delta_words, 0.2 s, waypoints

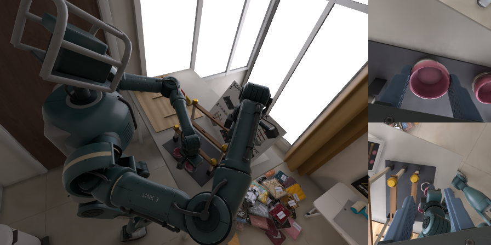R 199 490 354, 1 100 0, -46 0 -89, 41. L 91 811 444, 6 100 5, -67 1 75, 50. Base. Camera 869, 6 74 67, 100 -8 0

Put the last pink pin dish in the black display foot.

R away 1 L right 8 down 15 away 7 close 4 B500500500
